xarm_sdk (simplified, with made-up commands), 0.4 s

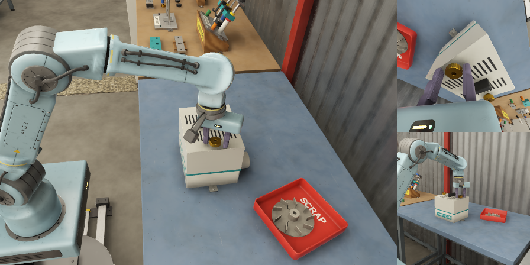R 564 -25 166, 0 0 -100, -90 43 1, 39. Base. Camera 437 -581 715, 13 72 -68, 99 -15 3
arm.set_servo_cartesian([564.4, -24.9, 165.9, 179.6, 0.1, -115.2])
arm.set_gripper_position(464)
base.move(0.0, 0.0, 0.0)

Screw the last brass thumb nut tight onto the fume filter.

arm.set_servo_cartesian([565.0, -37.1, 165.8, 180.0, 0.4, -72.6])
arm.set_gripper_position(3)
base.move(0.0, -0.1, 0.0)
